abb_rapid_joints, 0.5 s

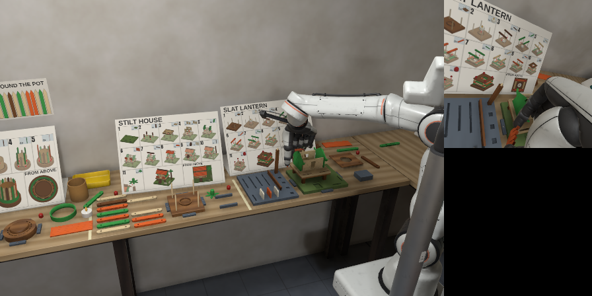R joints -34 -2 104 -59 80 62, 544 191 167, 2 6 -100, 78 -63 -2, 19, tips 21 38 176, 22 92 178, 9 64 89, -14 60 79, -31 60 72. Torso joints 312. Base. Camera -592 793 871, 85 -25 -46, -29 -96 -1
MoveAbsJ [-33.8,-2.3,104.4,-58.7,79.5,62.4], vmax, fine, tool0;
g_MoveTo 18.8;
Set_thumb [21.5,38.0,176.1];
Set_index [22.1,91.7,177.7];
Set_middle [9.1,64.3,89.1];
Set_ring [-14.0,60.0,79.5];
Set_little [-31.1,59.7,72.4];
Set_torso [312.2];
Set_base [0.0,0.0,0.0];

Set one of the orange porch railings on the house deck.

MoveAbsJ [-27.9,-0.6,102.8,-63.6,91.2,70.4], vmax, fine, tool0;
g_MoveTo 3.7;
Set_thumb [23.2,55.9,172.0];
Set_index [24.0,74.2,172.8];
Set_middle [9.1,64.4,89.0];
Set_ring [-14.2,60.4,79.0];
Set_little [-30.6,59.7,72.4];
Set_base [0.1,0.0,0.0];
